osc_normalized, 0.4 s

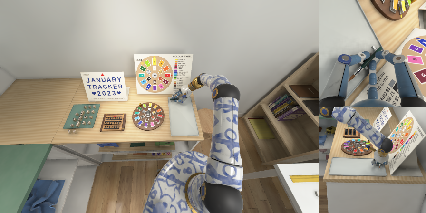R 580 290 24, -26 58 -77, 63 71 32, 16, tips 0 -17 145, 14 8 145, -13 8 145. Base. Camera 6 179 745, 52 22 -82, 39 -92 0

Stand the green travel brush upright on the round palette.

[0.001, 0.001, -0.003, 0.000, 0.000, 0.000, 0.75, 0.000, 0.009, 0.009, -0.007, -0.008, 0.013, 0.001, -0.001, 0.012, 0.000, 0.000, 0.000]
